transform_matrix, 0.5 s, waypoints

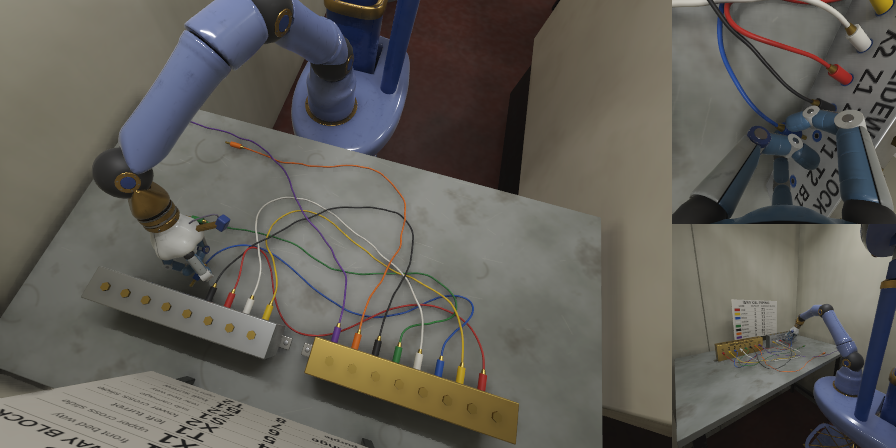R 652 -86 49, 32 30 -90, 95 -9 30, 20, tips 0 28 102, 11 5 130, -14 3 131. Base. Camera 701 199 676, -34 -9 -94, -30 96 2
matrix: -0.005 0.949 0.316 0.652 0.950 -0.094 0.298 -0.086 0.313 0.301 -0.901 0.049; gripper: 0.020; thumb: 0.000 0.028 0.102; index: 0.011 0.005 0.130; middle: -0.014 0.003 0.131
base: 0.000 0.000 0.000

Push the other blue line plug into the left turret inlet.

matrix: -0.006 0.936 0.352 0.667 0.951 -0.104 0.291 -0.078 0.309 0.336 -0.890 0.051; gripper: 0.006; thumb: 0.000 0.028 0.101; index: 0.000 0.003 0.123; middle: -0.004 0.003 0.127
